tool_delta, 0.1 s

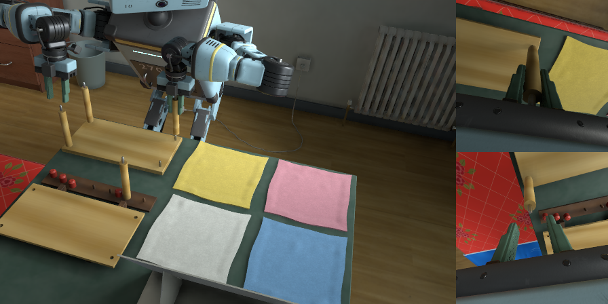R -472 767 1126, -6 98 -19, 96 0 -28, 42. L -118 832 1184, -1 100 -5, 96 0 -26, 21. Base. Camera 981, 4 65 76, 100 -7 0

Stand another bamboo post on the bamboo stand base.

L499498501500500499479 B500500500
